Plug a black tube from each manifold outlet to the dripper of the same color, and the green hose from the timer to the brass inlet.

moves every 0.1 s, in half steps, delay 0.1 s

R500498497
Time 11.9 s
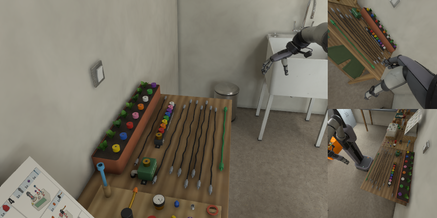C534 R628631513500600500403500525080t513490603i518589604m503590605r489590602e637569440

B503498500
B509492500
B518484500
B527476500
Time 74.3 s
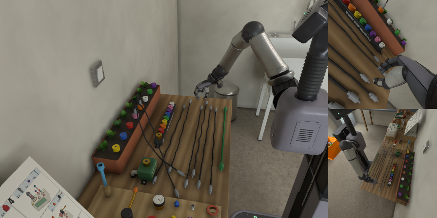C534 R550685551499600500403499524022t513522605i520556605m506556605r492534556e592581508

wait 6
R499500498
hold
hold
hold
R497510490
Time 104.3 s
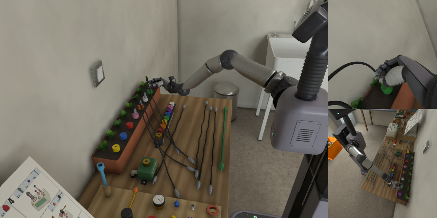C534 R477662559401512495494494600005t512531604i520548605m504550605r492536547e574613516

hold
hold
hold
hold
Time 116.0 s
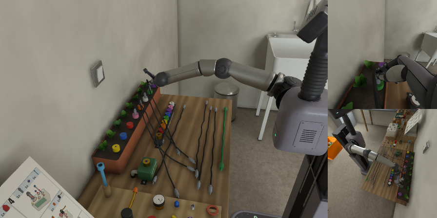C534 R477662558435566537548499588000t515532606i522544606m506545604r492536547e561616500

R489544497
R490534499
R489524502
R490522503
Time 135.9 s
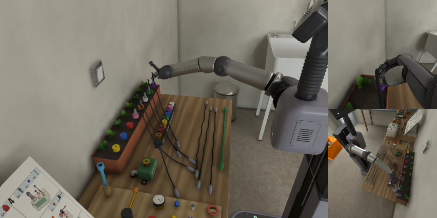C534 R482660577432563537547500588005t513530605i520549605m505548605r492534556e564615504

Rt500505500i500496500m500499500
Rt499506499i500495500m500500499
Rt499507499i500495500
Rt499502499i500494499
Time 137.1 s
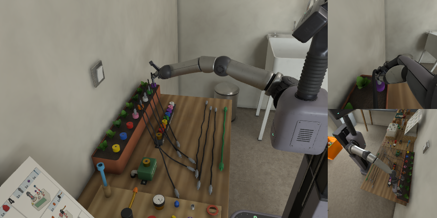C534 R482660577432563537547500588000t514532606i520543606m505546605r492534552e564615504

R497526499
R497530499
R497530499t500513496
hold
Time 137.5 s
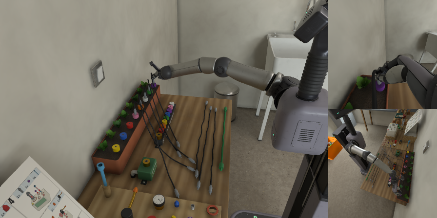C534 R482660577431562538547499588000t514532606i520543606m506546605r492535550e564617504

hold
R497534502
R495538503
R495542503
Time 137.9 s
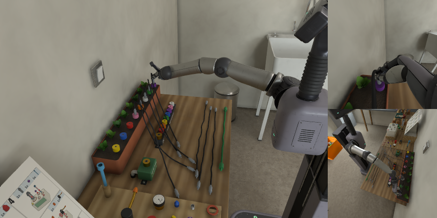C534 R482661577431561538547499588000t514532606i520543606m506546605r492535550e563618504

R495546503i498494498m499496499
Rt500514496i498493498
Rt500515495m499495499r500500499
R494528501t500517494i498492497
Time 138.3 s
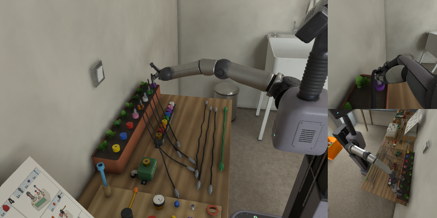C534 R482662577431561538547499588000t514532606i520543606m506546604r492535550e563619504

R497520502t500517494m499494498r500501498
R497518502t500519493i497491496
Ri497490496m499493497r500501498
R497518502
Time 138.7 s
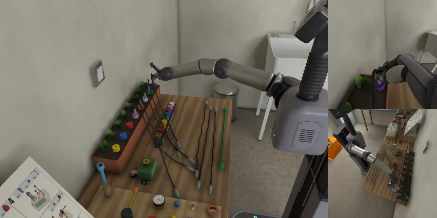C534 R482662577431562538547499588000t514533606i521543606m505546604r492536548e563618504

hold
hold
hold
hold
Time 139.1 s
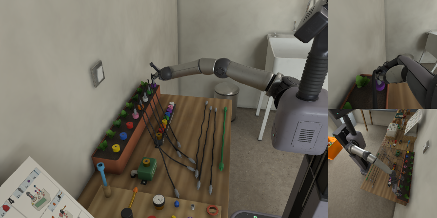C534 R482662577431562537547499588000t514533606i522543606m505546604r492536547e563618504

hold
hold
Rt501517494i496492497m499494498
R497522502t500512496i497494498m500496499
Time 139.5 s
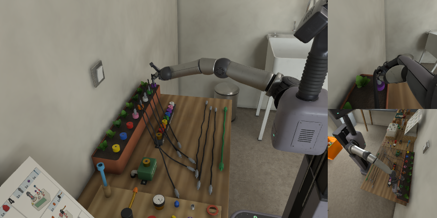C534 R482662577431562537547499588000t513533606i522543606m505546604r492536547e563618504

R494530501r500499502
R494538501
R492544502t501513496r500499502
R492548502t501515495i497493497
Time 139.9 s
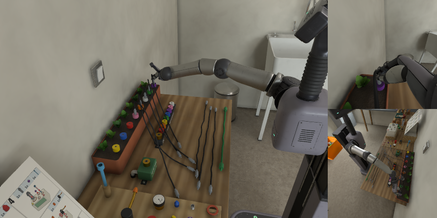C534 R482662577431561538547499588000t513532606i521543606m506545604r492535549e563619504

R489548502t501516495m499495499
Rt501517494i497492497r500500499
R491548505t501517494i497491497m499494499r500501499
R491548505495500496500t501518493i496490496m498493498r500501498
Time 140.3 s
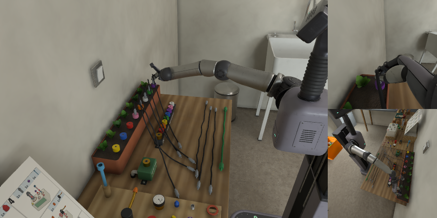C534 R482662577431561538548499588000t513533606i521544606m506546604r492535549e563621504

R493548504t501519493
hold
R494548501
R494544501
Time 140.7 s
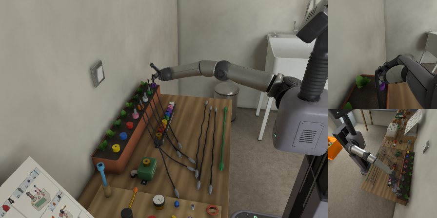C534 R482662577430561538548499588000t512533605i520544606m505546604r492536548e563621504

R495532503
R495524503t502516495i498491497m499494499
Rt501511497i499493498m500496500
R495524503t501512496r500499502
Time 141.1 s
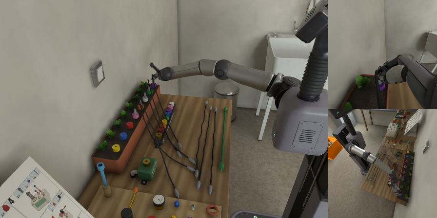C534 R482662577431562538548499588000t512533606i520544606m505546604r492536548e563619504

hold
Rm499496499
Rt501515495i497493497
R494522501m499495499
R496512498t501510496i498497498m500499499r500500501
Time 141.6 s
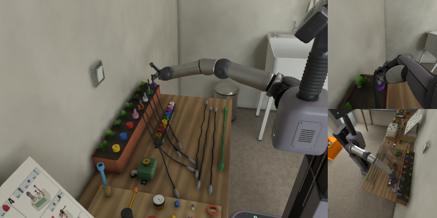C534 R482662577431562538548500588000t512532606i521543606m505545604r492535549e563619504

R499500494t501500498i500508501m500505500r500499504
R500496493t500492499i500512500m500510501r500499505
R503494493t500491499i500515500m500511501r500499505
R511488491t500491500i500513499m500510502
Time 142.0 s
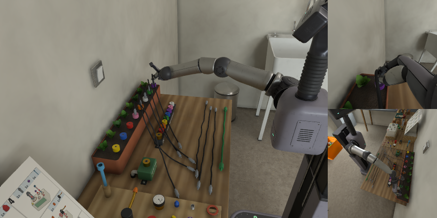C534 R482662577432563537548500588010t513528605i520550607m505551604r492534554e564615504

R520480486t500496500i500505499m500503501
R540476473498504501500t500499500i500500499
R565474461495510499500m500499500e522404470
R584476438484520496500i500499500e530392461
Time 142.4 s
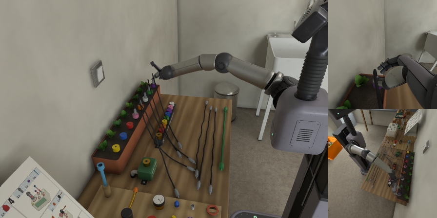C534 R486660575432563537548501588022t512522604i520557605m505557606r492533556e566605501

R591476415477532493500e536398459
R587482396469540488500e535416465
R574488387465544484500
R563492385461544482500
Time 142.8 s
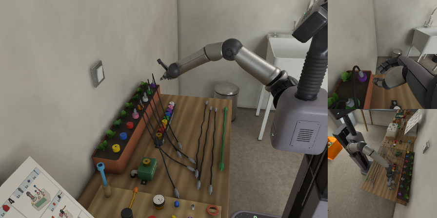C534 R500656561441570540563509577021t512522604i520556605m505556605r492533556e572590495

R556494384460544477500
R553498384458542474500
R552502385456540470500
R550510386455536469500
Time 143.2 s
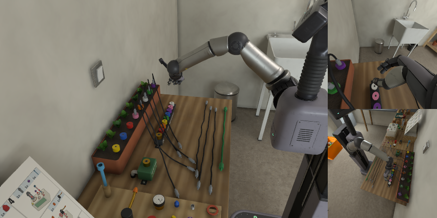C534 R510656543460585535581515556021t512522604i520556605m505556605r492533556e574586493

R548518389456534466500
R542534400459528467500
R537546414463524469500e477530500
R528548434469518476500
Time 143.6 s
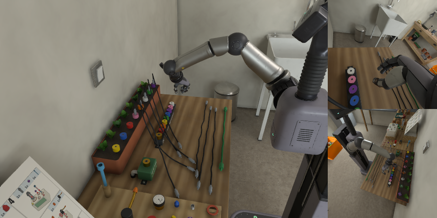C534 R518660525481596519592510537021t512522604i520556605m505556605r492533556e572589493

R519542451477512481500
R512526469
hold
hold
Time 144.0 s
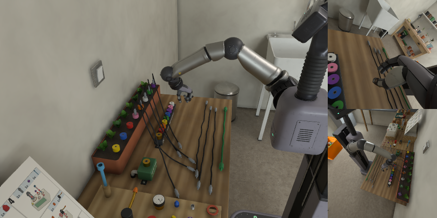C534 R522667517492599508595505530021t512522604i520556605m505556605r492533556e569592493

R502500496
hold
hold
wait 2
B500507500
